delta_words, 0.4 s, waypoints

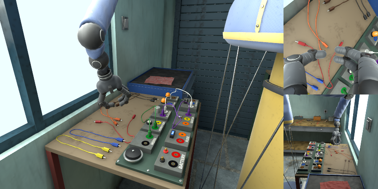R -118 346 764, 18 90 39, 93 -29 24, 21, tips 0 -24 158, 15 20 160, -15 19 160. Base. Camera 453, 0 36 93, 100 -1 0

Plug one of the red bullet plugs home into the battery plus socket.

R right 55 down 61 away 50 tipaway 21 cw 13 tipleft 4 close 3t500503499i500500500m500500500 B500500500
